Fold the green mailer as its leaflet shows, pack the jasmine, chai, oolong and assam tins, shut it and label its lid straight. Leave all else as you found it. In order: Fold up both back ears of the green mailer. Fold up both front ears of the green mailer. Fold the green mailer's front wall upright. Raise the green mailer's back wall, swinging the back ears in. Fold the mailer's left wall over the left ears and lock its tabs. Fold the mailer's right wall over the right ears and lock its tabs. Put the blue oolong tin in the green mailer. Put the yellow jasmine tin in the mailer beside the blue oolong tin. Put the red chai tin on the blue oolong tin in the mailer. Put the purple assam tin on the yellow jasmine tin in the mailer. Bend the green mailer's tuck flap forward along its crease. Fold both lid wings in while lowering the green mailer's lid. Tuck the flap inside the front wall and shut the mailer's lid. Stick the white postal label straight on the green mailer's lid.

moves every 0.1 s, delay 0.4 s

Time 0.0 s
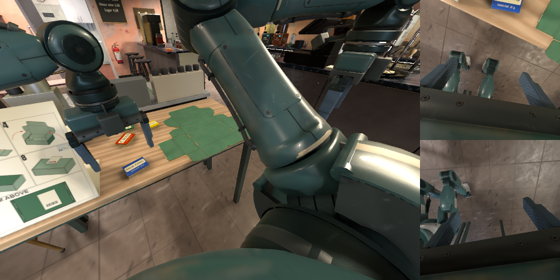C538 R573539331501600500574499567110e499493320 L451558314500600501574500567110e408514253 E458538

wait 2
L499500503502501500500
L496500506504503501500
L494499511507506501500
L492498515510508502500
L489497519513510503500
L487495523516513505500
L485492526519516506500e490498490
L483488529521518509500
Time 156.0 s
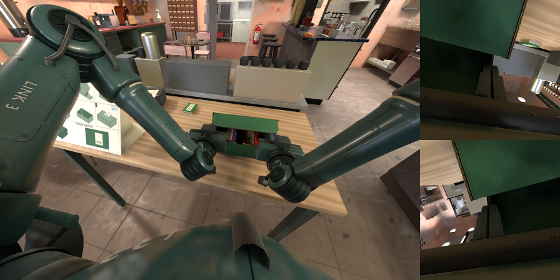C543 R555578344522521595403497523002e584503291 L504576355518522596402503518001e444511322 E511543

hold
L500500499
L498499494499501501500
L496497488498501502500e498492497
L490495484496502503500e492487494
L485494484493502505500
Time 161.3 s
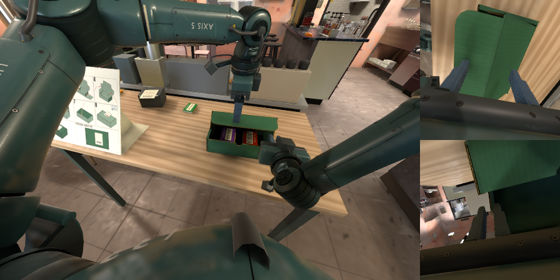C543 R555577338521528594402500521014e591503288 L523560350502599510521490597071e452503318 E511543

R516496528483495510500e527510472
R515496528483495510500e519509481
R515496527483494510500e511508490 L500501500
R512497528483494510500e504509501
R506498530484495510500e499514513
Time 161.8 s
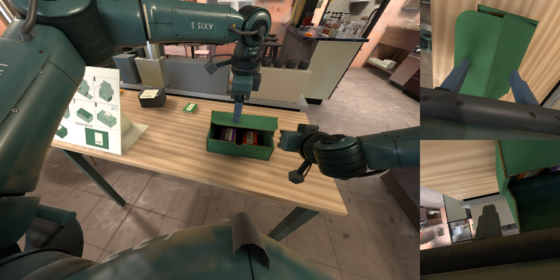C543 R566575341512555583401499515000e615503267 L523560350502599510521490597071e452503318 E511543

R494502533484496510500e491519527
R481507538483496511500e480519540 Le500497498
R470511541484496511500
R466512542484496510500
R463515535486497509500
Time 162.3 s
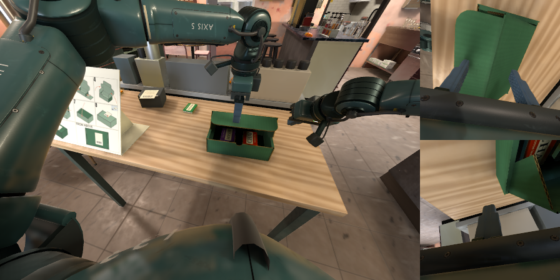C543 R572573356494577563402485509000e619509265 L523560350502599510521490597071e452503318 E511543

R458519527488498507500
R456523517491499503500
R453525511494500501500
R461522505496501500500
R481511502
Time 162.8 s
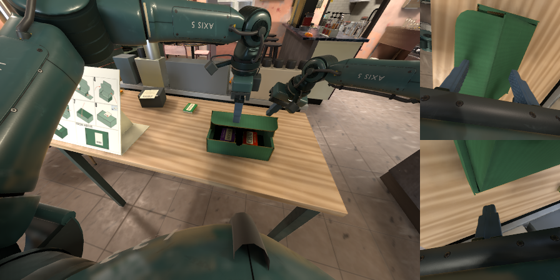C543 R558579376475589538405470509000e603520288 L523560350502599510521490597071e452502317 E511543

hold
hold
R500500500
R498502498 L499503499500500500497
R497504493500499500500 L498508496500499500500
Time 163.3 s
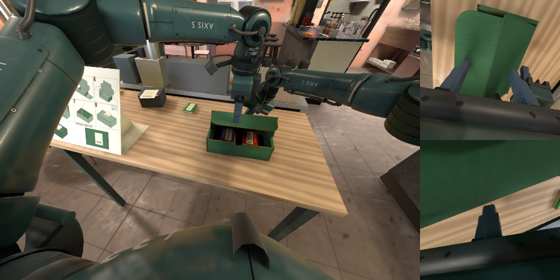C543 R538589381473592527406468513000e586527299 L523560350502599510521490597071e452502317 E511543

R497505492 L497510495
hold
hold
hold
hold
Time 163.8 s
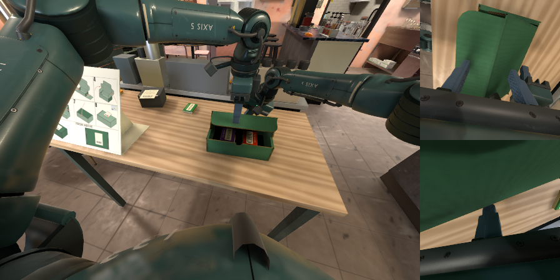C543 R538590380472592528406468512000e586527298 L523561350502599510520490597068e452503318 E511543

hold
L500507501500500500495
L500513501501500500485
L501516503505500499500
L501512505511500497489
L501509505516500497500
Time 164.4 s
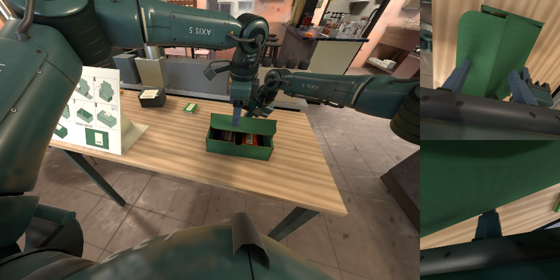C543 R538590379472592528406468512000e587527298 L522562349502599510520490597068e451503318 E511543

L501507506518500496490
L502506507520500496500
L502505506520500496490
L502505505520500496493
L501506503518500496503
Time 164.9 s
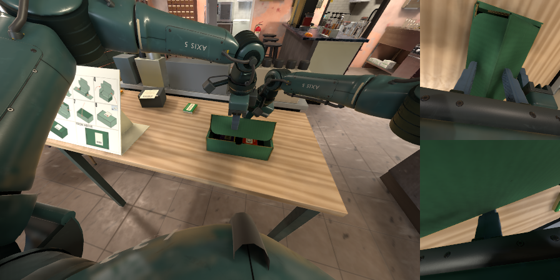C543 R538590379472592528406468512000e587527298 L522568350505596526520474594042e449502318 E511543

L500510499514500497500e506491494
L499515495507500498508
L499517492499500500500
L498518491493500501517
L498517488487500503500
